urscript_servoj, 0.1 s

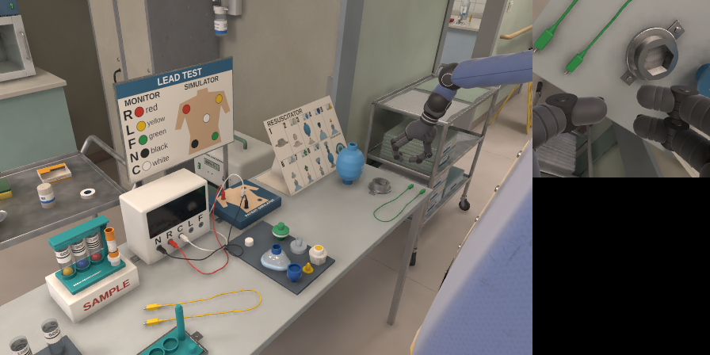R joints 97 83 -118 86 -53 4 50, 672 -799 125, 27 6 -96, 69 69 23, 24, tips 0 -24 159, 15 22 160, -15 22 160. Torso joints 809. Base. Camera 31 584 862, 61 -61 -50, -69 -72 2
servoj([1.6934, 1.4422, -2.0678, 1.5010, -0.9216, 0.0760, 0.8812])
rq_move(215)
set_thumb([0.000, -0.024, 0.159])
set_index([0.015, 0.022, 0.160])
set_middle([-0.015, 0.022, 0.160])
set_torso([0.809])
set_base([0.000, 0.000, 0.0000])

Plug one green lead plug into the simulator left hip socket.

servoj([1.6721, 1.4119, -2.0615, 1.5006, -0.9746, 0.0074, 1.0550])
rq_move(214)
set_thumb([0.000, -0.024, 0.158])
set_index([0.015, 0.023, 0.159])
set_middle([-0.015, 0.022, 0.161])
